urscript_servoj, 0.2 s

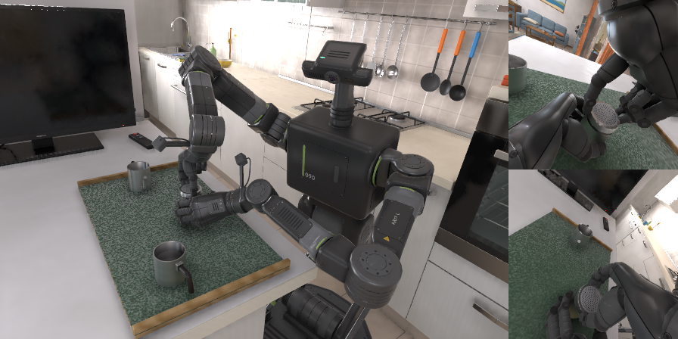R joints 142 24 -125 101 -60 108 -12, 429 -207 105, 0 0 -100, -35 -94 0, 51, tips 15 10 125, 24 76 125, 7 78 125, -10 43 56, -22 42 51. L joints 83 15 -83 113 -153 47 -53, 429 -204 57, -13 -87 -47, -99 15 0, 52, tips 14 -12 124, 21 -79 126, 5 -81 125, -13 -79 122, -27 -87 110. Torso joints 194. Base. Camera 895 448 561, -66 -60 -45, -69 72 6
servoj([2.4738, 0.4248, -2.1897, 1.7623, -1.0475, 1.8878, -0.2030]) # right
rq_move(119) # right
set_thumb([0.015, 0.010, 0.125]) # right
set_index([0.024, 0.076, 0.125]) # right
set_middle([0.007, 0.078, 0.125]) # right
set_ring([-0.010, 0.043, 0.056]) # right
set_little([-0.022, 0.042, 0.051]) # right
servoj([1.4502, 0.2661, -1.4572, 1.9662, -2.6712, 0.8222, -0.9186]) # left
rq_move(117) # left
set_thumb([0.014, -0.012, 0.124]) # left
set_index([0.021, -0.079, 0.126]) # left
set_middle([0.005, -0.081, 0.125]) # left
set_ring([-0.013, -0.079, 0.122]) # left
set_little([-0.027, -0.087, 0.110]) # left
set_torso([0.194])
set_base([0.000, 0.000, 0.0000])

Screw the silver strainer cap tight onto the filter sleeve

servoj([2.4516, 0.3961, -2.2684, 1.6115, -0.8219, 1.9038, 0.0928]) # right
rq_move(158) # right
set_thumb([0.020, 0.048, 0.115]) # right
set_index([0.022, 0.057, 0.121]) # right
set_middle([0.006, 0.059, 0.120]) # right
set_ring([-0.010, 0.044, 0.056]) # right
set_little([-0.021, 0.042, 0.051]) # right
servoj([1.4458, 0.2664, -1.4583, 1.9657, -2.6754, 0.8222, -0.9172]) # left
rq_move(156) # left
set_thumb([0.014, -0.049, 0.115]) # left
set_index([0.020, -0.058, 0.122]) # left
set_middle([0.004, -0.069, 0.123]) # left
set_ring([-0.013, -0.073, 0.121]) # left
set_little([-0.028, -0.088, 0.110]) # left
set_torso([0.195])
